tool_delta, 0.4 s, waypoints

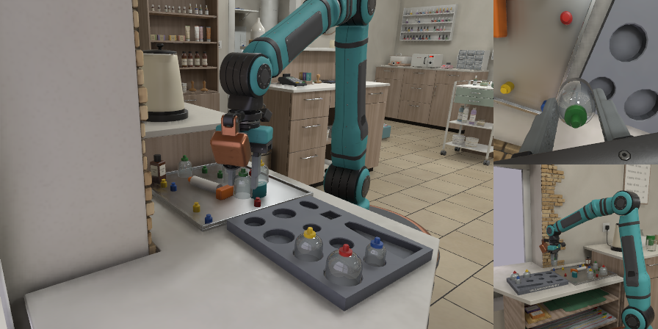R -3 275 757, -1 100 1, 95 1 -32, 41. Camera 1096, 1 30 95, 100 -2 0

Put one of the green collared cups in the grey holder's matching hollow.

R455675514499500500490
